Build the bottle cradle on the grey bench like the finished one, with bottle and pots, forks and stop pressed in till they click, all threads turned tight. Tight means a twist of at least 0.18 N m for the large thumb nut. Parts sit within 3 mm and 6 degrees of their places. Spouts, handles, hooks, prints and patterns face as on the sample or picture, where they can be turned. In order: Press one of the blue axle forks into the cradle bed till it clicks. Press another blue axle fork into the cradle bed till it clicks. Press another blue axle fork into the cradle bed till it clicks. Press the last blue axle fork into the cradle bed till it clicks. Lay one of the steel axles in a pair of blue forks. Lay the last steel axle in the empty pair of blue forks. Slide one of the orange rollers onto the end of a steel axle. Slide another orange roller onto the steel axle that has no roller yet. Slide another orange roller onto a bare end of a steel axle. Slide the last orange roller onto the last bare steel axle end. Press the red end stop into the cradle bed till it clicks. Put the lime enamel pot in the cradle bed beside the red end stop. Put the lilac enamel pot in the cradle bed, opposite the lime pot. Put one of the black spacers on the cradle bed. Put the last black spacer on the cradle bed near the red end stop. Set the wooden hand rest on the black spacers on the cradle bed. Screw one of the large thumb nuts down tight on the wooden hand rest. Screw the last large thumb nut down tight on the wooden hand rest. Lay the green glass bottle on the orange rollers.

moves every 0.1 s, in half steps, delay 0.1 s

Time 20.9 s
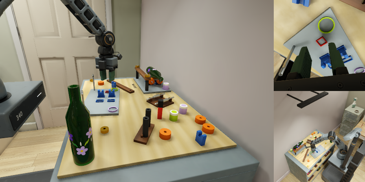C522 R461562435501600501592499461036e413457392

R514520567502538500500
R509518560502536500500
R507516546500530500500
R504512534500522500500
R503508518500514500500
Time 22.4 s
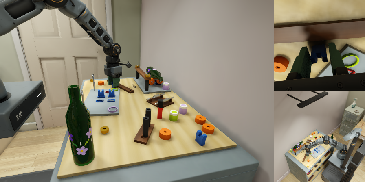C522 R465576454501600500570500428036e419474406

R500500500500500500480
hold
hold
hold
hold
hold
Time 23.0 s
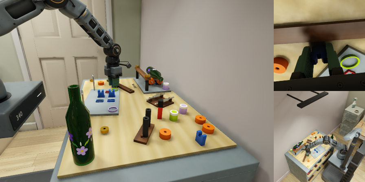C522 R465576454501600501570500428027e419474406

R500496500
R500482498500496500500
R502464492500490500500
R503446478500480502500
R506438462500472502500
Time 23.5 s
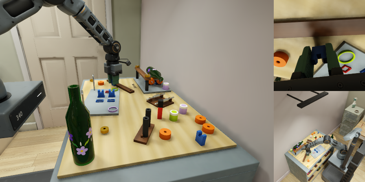C522 R465570452500600501575500433026e418470403

R509440439500466502500
R512448425502464500500
R511462415500462500500
R511474411500462500500
R511488407498462500500
